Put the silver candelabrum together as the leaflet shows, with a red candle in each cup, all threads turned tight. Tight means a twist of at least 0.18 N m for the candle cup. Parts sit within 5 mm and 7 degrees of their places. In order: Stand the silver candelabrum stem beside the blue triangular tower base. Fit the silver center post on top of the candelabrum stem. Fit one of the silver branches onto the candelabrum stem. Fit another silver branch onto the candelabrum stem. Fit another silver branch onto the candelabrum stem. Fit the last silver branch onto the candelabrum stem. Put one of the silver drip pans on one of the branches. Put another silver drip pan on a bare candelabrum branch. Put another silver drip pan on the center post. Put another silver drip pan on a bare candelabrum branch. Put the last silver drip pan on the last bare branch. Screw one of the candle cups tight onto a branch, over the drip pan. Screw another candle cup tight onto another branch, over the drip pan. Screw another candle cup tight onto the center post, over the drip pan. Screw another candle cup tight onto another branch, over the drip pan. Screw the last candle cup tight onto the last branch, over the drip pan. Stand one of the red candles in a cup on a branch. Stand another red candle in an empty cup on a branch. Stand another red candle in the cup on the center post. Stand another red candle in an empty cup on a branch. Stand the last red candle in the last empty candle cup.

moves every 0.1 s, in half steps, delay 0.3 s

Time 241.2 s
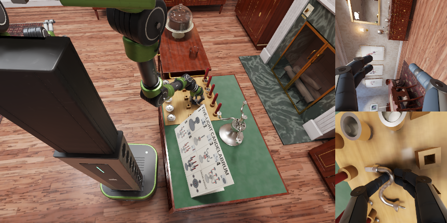C557 R554752432519598496402519503009t500487646i512513646m488514647e484655375 L342646472477518596504598482080t500549646i512452647m488452647e372654345

Rt500518492i500490495m500488495
Rt500514494i500492497m500490497
Rt500514494i500491496m500489496
Ri500490496
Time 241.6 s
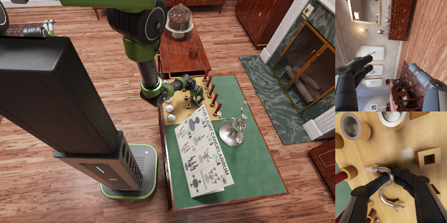C557 R554752432519598496402519503007t500488645i512511646m488513646e484655375 L342646472477518596504598482080t500549646i512452647m488452647e372654345

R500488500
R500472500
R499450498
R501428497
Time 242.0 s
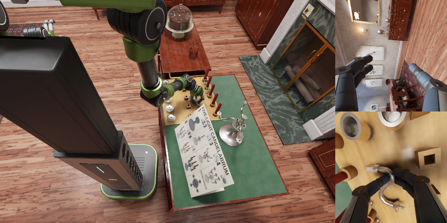C557 R554751432519598496402519503006t500490645i512511646m488513646e484656374 L342646472477518596504598482080t500549646i512452647m488452647e372654345

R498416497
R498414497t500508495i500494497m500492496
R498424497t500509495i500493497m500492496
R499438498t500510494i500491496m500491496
